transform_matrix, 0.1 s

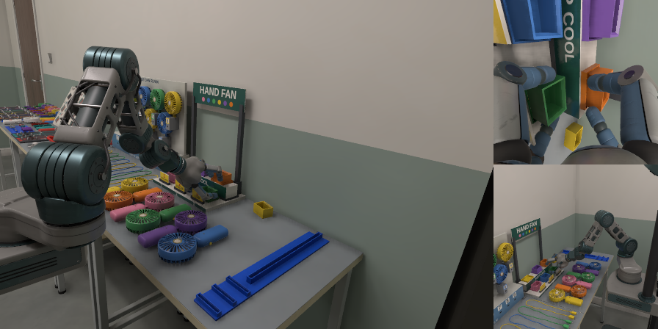R 612 48 71, 85 4 -53, 41 -69 60, 66, tips 0 -50 157, 35 0 154, 0 35 154, -50 0 157. Base. Camera -7 -760 464, 67 68 -30, 73 -68 7
matrix: 0.344 0.406 0.847 0.612 0.723 -0.690 0.037 0.048 0.599 0.600 -0.531 0.071; gripper: 0.066; thumb: 0.000 -0.050 0.157; index: 0.035 0.000 0.154; middle: 0.000 0.035 0.154; ring: -0.050 0.000 0.157
base: 0.000 0.000 0.000

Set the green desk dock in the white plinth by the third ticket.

matrix: 0.347 0.409 0.844 0.612 0.723 -0.690 0.037 0.048 0.597 0.597 -0.535 0.070; gripper: 0.051; thumb: 0.000 -0.042 0.155; ring: -0.036 0.000 0.154
